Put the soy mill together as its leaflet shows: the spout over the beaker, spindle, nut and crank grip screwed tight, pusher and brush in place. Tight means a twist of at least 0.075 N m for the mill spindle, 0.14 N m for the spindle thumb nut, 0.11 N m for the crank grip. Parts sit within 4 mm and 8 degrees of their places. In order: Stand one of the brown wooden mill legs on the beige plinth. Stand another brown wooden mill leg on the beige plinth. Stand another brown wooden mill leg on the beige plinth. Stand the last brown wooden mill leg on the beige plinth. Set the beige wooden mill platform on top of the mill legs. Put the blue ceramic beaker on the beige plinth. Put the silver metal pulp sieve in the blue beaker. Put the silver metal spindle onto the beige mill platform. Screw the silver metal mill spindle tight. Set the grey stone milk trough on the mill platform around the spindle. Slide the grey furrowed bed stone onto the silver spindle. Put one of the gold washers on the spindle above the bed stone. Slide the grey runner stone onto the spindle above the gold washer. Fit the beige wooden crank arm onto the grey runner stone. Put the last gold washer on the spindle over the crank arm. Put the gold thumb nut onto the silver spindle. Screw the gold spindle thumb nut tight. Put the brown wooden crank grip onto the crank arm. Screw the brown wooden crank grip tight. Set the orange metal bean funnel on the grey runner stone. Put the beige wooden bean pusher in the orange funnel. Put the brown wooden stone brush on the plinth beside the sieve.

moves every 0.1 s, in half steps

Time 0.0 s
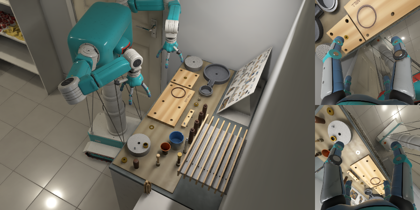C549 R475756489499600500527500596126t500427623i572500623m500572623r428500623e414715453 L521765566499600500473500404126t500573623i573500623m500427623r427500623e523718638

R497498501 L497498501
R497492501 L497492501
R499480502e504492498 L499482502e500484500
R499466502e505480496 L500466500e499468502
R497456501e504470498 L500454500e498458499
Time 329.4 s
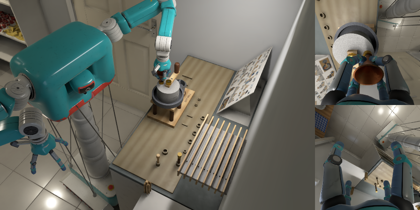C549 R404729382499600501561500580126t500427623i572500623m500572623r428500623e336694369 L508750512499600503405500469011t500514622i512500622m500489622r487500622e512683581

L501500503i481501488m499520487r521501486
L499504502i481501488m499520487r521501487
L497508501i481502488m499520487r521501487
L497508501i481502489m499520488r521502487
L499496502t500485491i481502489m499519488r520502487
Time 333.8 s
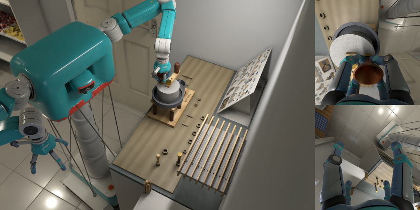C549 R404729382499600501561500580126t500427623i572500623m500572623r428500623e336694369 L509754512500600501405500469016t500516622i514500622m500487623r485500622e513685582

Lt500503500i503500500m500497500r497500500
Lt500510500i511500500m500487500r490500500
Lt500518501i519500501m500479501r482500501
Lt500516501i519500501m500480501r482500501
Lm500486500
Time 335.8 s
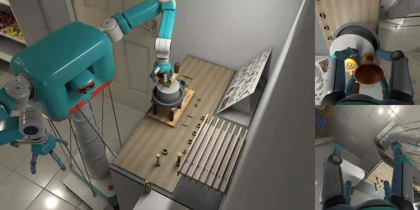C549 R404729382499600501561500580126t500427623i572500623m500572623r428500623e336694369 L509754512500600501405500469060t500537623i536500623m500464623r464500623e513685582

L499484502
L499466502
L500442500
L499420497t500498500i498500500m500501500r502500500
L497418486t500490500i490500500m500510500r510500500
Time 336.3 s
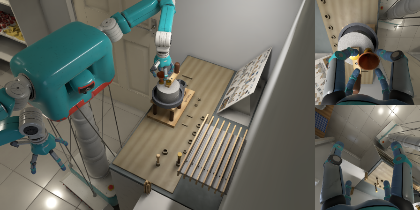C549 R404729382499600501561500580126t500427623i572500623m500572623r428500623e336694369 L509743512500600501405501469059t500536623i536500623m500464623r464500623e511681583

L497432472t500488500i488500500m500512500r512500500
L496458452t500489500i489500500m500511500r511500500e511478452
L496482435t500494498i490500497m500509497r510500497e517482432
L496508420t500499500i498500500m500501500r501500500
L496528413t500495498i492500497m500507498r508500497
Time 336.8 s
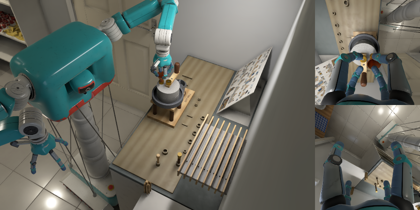C549 R404728382499600501561500580126t500427623i572500623m500572623r428500623e336694369 L508734497500600502405500469033t500523622i522500622m500477622r478500622e514677568

L495542410t500486494i481500491m500519492r519500491
L494550412t500501501i501500501m500499501r499500501
L495552415t500505503m500495503r494500503
L494552416498500499500t500508504e503524413
L494554416m500495502e498526414
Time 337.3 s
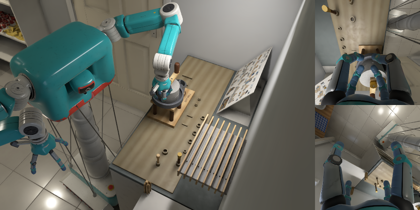C549 R404729382499600501561500580126t500427623i572500623m500572623r428500623e336694369 L507748472499600502405500469031t500523623i521500623m500479623r479500623e518683542

L495554415
L495554417498500499500
L495554417
L494552416
L495552415
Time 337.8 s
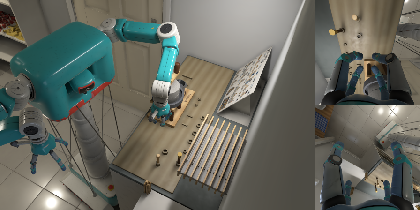C549 R404729382499600501561500580126t500427623i572500623m500572623r428500623e336694369 L506764449500600502405500469033t500523623i523500623m500477623r477500623e514694518

L495554415497500498500
L495556417
L495558425
L494560433
L496554452
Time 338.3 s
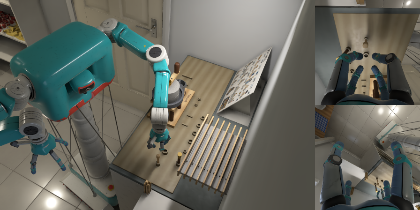C549 R404729382499600501561500580126t500427623i572500623m500572623r428500623e336694369 L505780427500600501405500469033t500523623i523500623m500477623r477500623e500709496

L498544474
L501526491
L501508498
hold
hold
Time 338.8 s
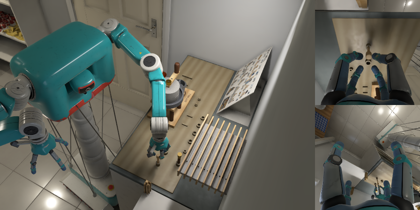C549 R404729382499600501561500580126t500427623i572500623m500572623r428500623e336694369 L505787423500600500405500469033t500523623i523500623m500477623r477500623e495715492

hold
hold
hold
hold
L496512502499500502500
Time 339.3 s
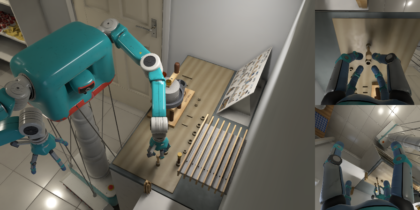C549 R404729382499600501561500580126t500427623i572500623m500572623r428500623e336694369 L505787423500600500405500469033t500523623i523500623m500477623r477500623e496715492

L493530503t500495500i496500500m500505500r504500500
L493536503i495500500r505500500
L496530499t500494500i495500500m500506500r505500500
L497516501t500494500i495500500m500506500r505500500
Lt500495500i495500500m500506500r505500500
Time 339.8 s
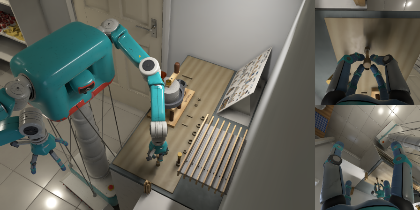C549 R404729382499600501561500580126t500427623i572500623m500572623r428500623e336694369 L504795423499600500405499469021t500517623i518500623m500482624r482500623e494720492

Lt500495500i494500500m500506500r505500500
Lt500494500i494500500m500506500r505500500
Lt500499500i494500500m500501500r505500500
Lt500497498i496500498m500505497r503500498
Lt500493496i490500494m500512494r509500495
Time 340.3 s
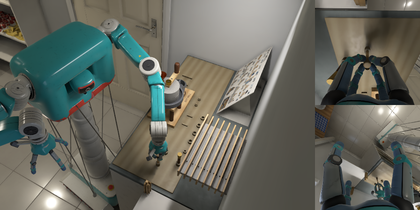C549 R404729382499600501561500580126t500427623i572500623m500572623r428500623e336694369 L504795423499600500405499469015t500514624i514500625m500485624r486500624e494720492

Lt500488493i484500490m500518490r515500491
Lt500487493i482500490m500519490r517500491
Li483500490r516500491
L499486502
L500468500m500518490
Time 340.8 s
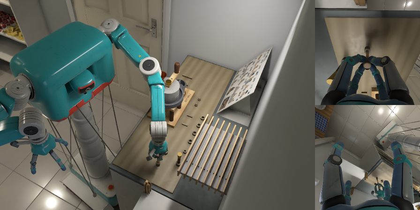C549 R404729382499600501561500580126t500427623i572500623m500572623r428500623e336694369 L504794423499600500405499469012t500512623i513500623m500487624r487500623e494720492

L499448504
L498430513
L500420532
L501418552
L501422566
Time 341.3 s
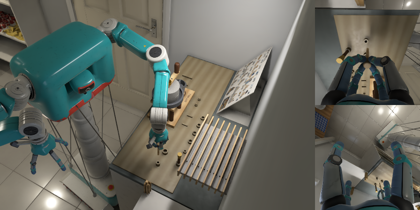C549 R404729382499600501561500580126t500427623i572500623m500572623r428500623e336694369 L504776429500600499405500469012t500512623i513500623m500487624r487500623e504706500

L502426576e547434573
L501430580
L501434580
L501434580
L503434582
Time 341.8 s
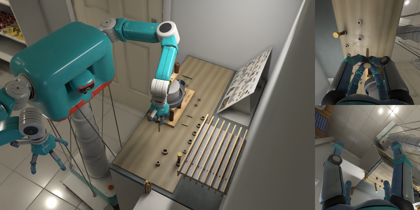C549 R404729382499600501561500580126t500427623i572500623m500572623r428500623e336694369 L505757451500600499405500469012t500512623i513500623m500487624r487500623e515690522

L502434583
L500434582
L501434580502500501500
L503436582
L503434582
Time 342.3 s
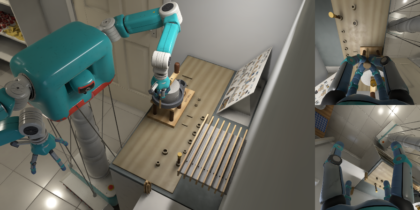C549 R404729382499600501561500580126t500427623i572500623m500572623r428500623e336694369 L506740474500600499405500469012t500512623i513500623m500487624r487500623e517680545

L503434582
L501436580e483472583
L500438582
L501440585
L502444586
